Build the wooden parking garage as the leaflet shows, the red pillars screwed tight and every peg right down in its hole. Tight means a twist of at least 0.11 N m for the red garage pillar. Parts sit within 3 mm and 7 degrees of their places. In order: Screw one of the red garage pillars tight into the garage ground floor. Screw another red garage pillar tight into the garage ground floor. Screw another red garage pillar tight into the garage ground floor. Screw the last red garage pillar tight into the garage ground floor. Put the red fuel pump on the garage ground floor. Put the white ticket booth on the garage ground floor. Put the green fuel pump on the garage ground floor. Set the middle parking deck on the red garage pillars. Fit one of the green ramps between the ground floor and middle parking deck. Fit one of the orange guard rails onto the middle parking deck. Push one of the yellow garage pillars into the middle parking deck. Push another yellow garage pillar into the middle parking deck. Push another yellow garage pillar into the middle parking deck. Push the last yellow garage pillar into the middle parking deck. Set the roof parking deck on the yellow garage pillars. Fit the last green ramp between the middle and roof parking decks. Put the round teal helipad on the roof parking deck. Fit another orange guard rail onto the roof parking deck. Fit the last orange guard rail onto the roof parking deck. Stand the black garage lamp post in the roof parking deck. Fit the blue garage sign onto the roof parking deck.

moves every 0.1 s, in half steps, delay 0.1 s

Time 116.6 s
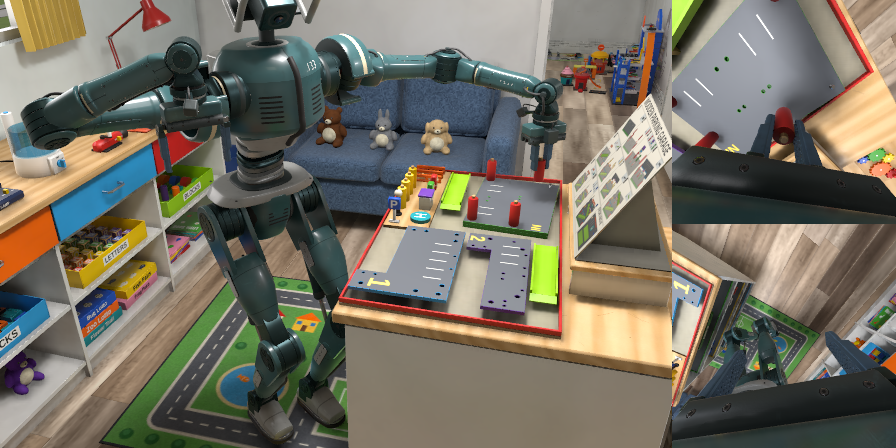C527 R429614544500600500411500455110e359589541 L638669658500600500596500529026e575604698

B478532518
B480529516
B483524514
B488518510
B493511506
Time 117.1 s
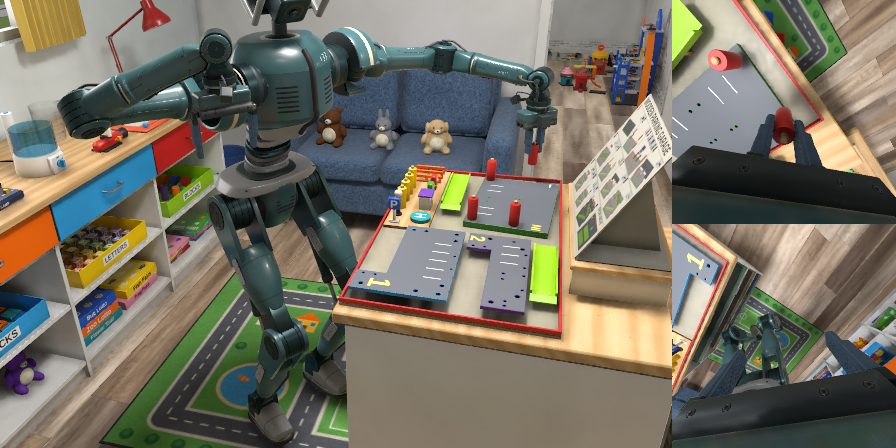C527 R440613562500600500414500450110e371589554 L642669688500600499594500535026e577604724

hold
hold
hold
hold
hold
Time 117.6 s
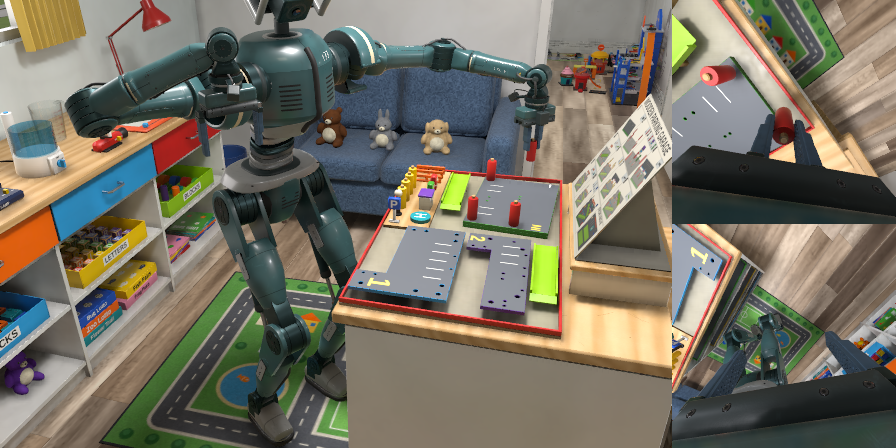C527 R442614564500600500414500449110e373589556 L642669693500600500593500536026e577604728

hold
hold
L507504486
L517508470
L527512448
